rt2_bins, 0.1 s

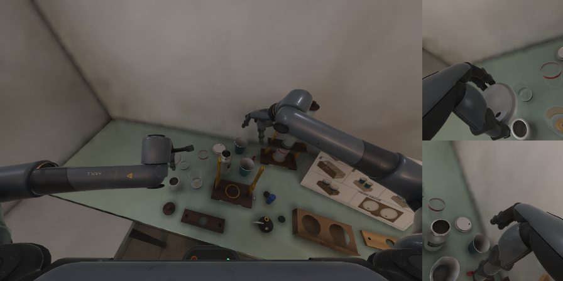R 566 -186 1089, -1 0 -100, 88 48 -1, 92, tips 17 -7 124, 28 100 125, 6 102 125, -13 40 67. L 460 166 1040, 0 0 -100, -93 -36 0, 78, tips 17 1 124, 28 -94 124, 6 -94 124, -14 -43 56. Base. Head 0 49. Camera 129 0 1527, 66 0 -75, 0 -100 0

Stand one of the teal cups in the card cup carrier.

0 142 129 114 128 128 128 2 128 128 128 128 128 128 128 128 128 128 128 128 128 128 128 128 128 128 87 128 128 128 128 128 128 128 128 128 128 128 128 128 128 128 128 128
